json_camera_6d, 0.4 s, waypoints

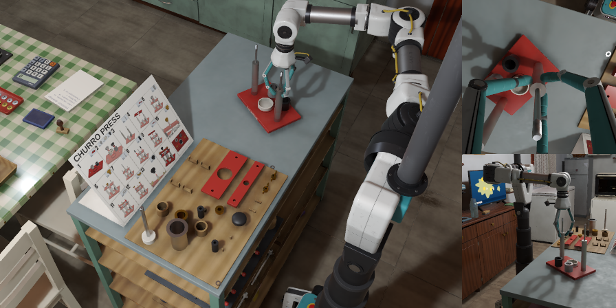R 174 -219 1823, 0 62 78, -72 55 -43, 23, tips 0 -19 199, 16 0 198, -12 15 199. Base. Camera 1461, 0 -62 -78
{"arm": {"position": [0.174, -0.219, 1.823], "rotation": [0.698, 0.560, -0.445, -0.716, 0.548, -0.433], "gripper": 0.023, "thumb": [0.000, -0.019, 0.199], "index": [0.016, 0.000, 0.198], "middle": [-0.012, 0.015, 0.199]}, "base": [0.000, 0.000, 0.000]}

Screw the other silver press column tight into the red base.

{"arm": {"position": [0.173, -0.220, 1.823], "rotation": [0.700, 0.559, -0.446, -0.715, 0.549, -0.434], "gripper": 0.036, "thumb": [0.000, -0.024, 0.199], "index": [0.022, 0.013, 0.199], "middle": [-0.020, 0.014, 0.200]}, "base": [0.000, 0.000, 0.000]}
